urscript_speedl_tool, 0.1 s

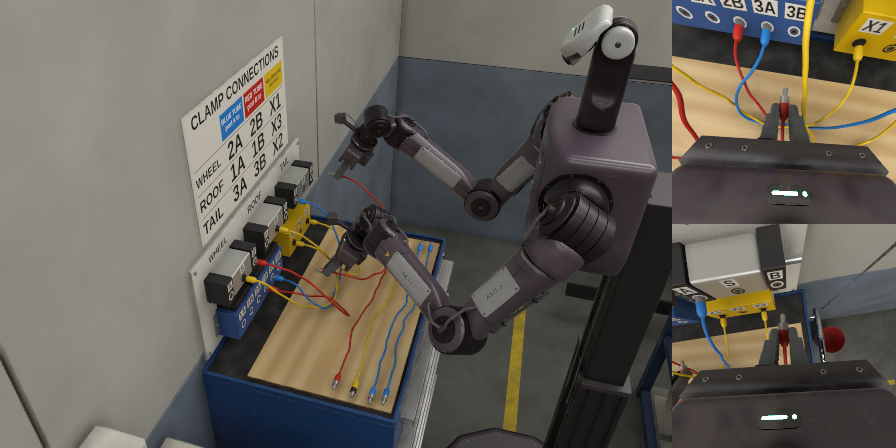R 8 859 1446, -47 86 19, 37 -1 93, 13. L -21 985 1178, -56 82 13, 23 0 97, 12. Base. Camera 1085, 0 58 81, 100 0 0

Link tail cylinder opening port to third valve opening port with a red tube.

speedl(in_tool([0.065, 0.001, 0.071, 0.11, -0.01, -0.23]), a=5) # right
rq_move(255) # right
speedl(in_tool([0.158, 0.001, 0.149, -0.12, 0.03, 0.16]), a=5) # left
rq_move(255) # left
set_base([0.000, 0.000, 0.00])
